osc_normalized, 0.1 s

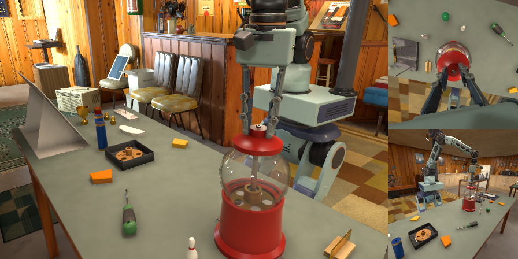R 458 279 287, 0 0 -100, 54 -84 0, 32. Base. Camera 864 665 486, -51 -78 -36, -84 55 0

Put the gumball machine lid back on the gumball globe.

[0.000, 0.000, -0.011, 0.000, 0.000, 0.000, 1.00, 0.000, 0.000, 0.000]
